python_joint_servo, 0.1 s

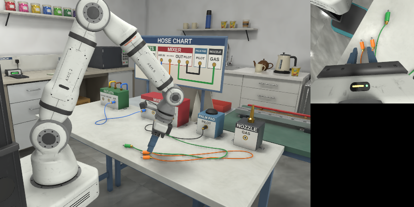R joints 47 16 124 6 60 -168, 307 -237 54, -16 30 -94, 89 45 -1, 30. Torso joints 379. Base. Camera -392 -636 450, 85 46 -27, 49 -87 2
arm.servo_j([0.824, 0.287, 2.157, 0.103, 1.041, -2.930])
arm.gripper.move(0.030)
torso.move(0.379)
base.move(0.000, 0.000, 0.000)

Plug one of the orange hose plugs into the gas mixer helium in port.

arm.servo_j([0.820, 0.300, 2.181, 0.103, 0.999, -2.957])
